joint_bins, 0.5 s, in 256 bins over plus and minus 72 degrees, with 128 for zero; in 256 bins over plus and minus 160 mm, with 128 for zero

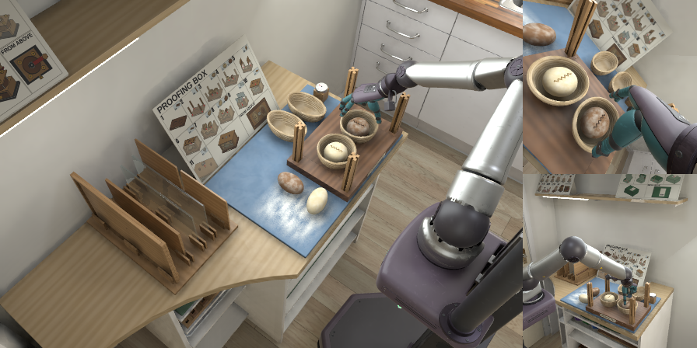R joints 78 56 48 94 -14 27 -61, 496 -297 125, -2 -5 -100, 94 35 -4, 96, tips 15 -13 123, 24 106 124, 6 106 126, -10 40 66, -21 39 60. Torso joints 812. Base. Camera 37 675 1283, 39 -42 -82, -74 -67 -1

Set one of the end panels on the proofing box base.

130 122 135 140 128 127 124 194 128 142 130 128 117 129 128 118 128 128 128 128 128 128 128 128 128 128 128
